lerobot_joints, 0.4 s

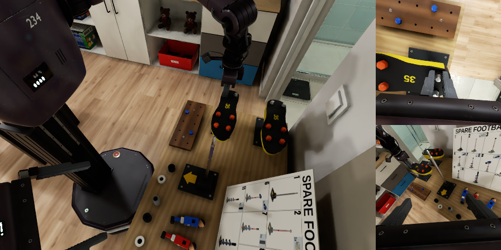R joints -38 56 67 144 -71 22 -80, 370 -240 334, 53 64 -56, 56 -76 -32, 110. L joints 102 41 -114 79 -75 12 130, 557 276 148, 0 0 -100, -4 100 0, 14. Torso joints 737. Base. Camera 551 -282 669, -15 57 -81, 97 25 0
{"right_j1.pos": -38.0, "right_j2.pos": 56.0, "right_j3.pos": 67.4, "right_j4.pos": 144.2, "right_j5.pos": -70.7, "right_j6.pos": 21.6, "right_j7.pos": -79.5, "right_grip.pos": 100, "left_j1.pos": 101.8, "left_j2.pos": 40.8, "left_j3.pos": -114.3, "left_j4.pos": 79.1, "left_j5.pos": -75.2, "left_j6.pos": 11.9, "left_j7.pos": 130.1, "left_grip.pos": 13, "t1.pos": 736.8, "forward.pos": 0.0, "left.pos": 0.0, "turn_left.pos": 0.0}

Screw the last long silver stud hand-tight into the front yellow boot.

{"right_j1.pos": -37.9, "right_j2.pos": 56.1, "right_j3.pos": 67.3, "right_j4.pos": 144.2, "right_j5.pos": -70.7, "right_j6.pos": 21.6, "right_j7.pos": -79.5, "right_grip.pos": 100, "left_j1.pos": 105.0, "left_j2.pos": 39.6, "left_j3.pos": -119.8, "left_j4.pos": 79.9, "left_j5.pos": -72.1, "left_j6.pos": 14.7, "left_j7.pos": 101.2, "left_grip.pos": 8, "t1.pos": 736.7, "forward.pos": 0.1, "left.pos": 0.0, "turn_left.pos": 0.0}
